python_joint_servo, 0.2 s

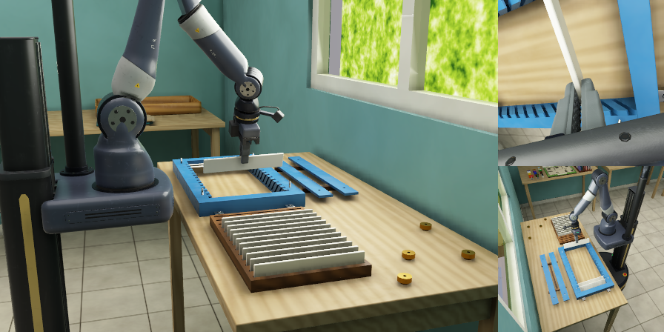R joints 0 25 114 28 43 -20, 389 71 111, 2 32 -95, -1 -95 -32, 5. Torso joints 524. Base. Camera 5 -1312 448, 27 93 -24, 96 -28 0
arm.servo_j([0.002, 0.435, 1.993, 0.485, 0.750, -0.354])
arm.gripper.move(0.005)
torso.move(0.524)
base.move(0.000, 0.000, 0.000)

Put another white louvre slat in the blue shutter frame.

arm.servo_j([-0.098, 0.476, 2.001, 0.715, 0.712, -0.443])
arm.gripper.move(0.000)
